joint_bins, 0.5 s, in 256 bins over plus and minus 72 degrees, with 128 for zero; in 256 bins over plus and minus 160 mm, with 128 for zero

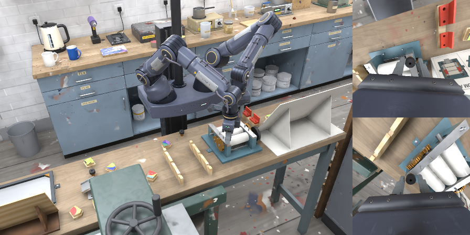R joints -24 57 0 73 -21 60 166, 540 4 115, 0 0 -100, -77 64 0, 35. L joints 25 39 48 119 -59 59 -138, 384 142 114, 0 0 -100, 33 95 0, 35. Torso joints 584. Base. Camera 1437 -579 964, -77 29 -57, 38 92 -5

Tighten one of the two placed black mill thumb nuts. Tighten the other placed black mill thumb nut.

135 128 141 128 115 131 67 82 119 123 116 128 134 122 192 82 128 128 128 128
